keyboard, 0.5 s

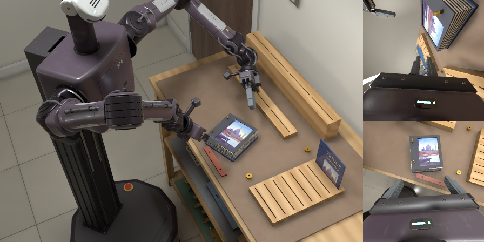R -11 1345 1138, 44 83 35, 72 -9 -68, 110. L 184 1369 1294, 1 31 -95, 36 88 30, 16. Base. Camera 1498, -4 74 67, 100 6 0

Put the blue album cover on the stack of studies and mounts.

L> d72 r30 s71 i12 e5 l17
